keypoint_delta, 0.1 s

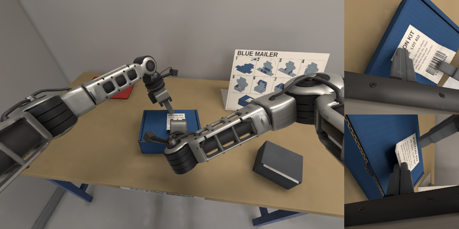R 17 410 321, -1 58 82, -1 -82 58, 0. L -5 408 417, 41 91 -8, 30 -21 -93, 0. Base. Head 0 46. Camera 528, 0 72 70, 100 0 0

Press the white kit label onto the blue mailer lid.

R500500500 L501512499500500500500500500 B500500500
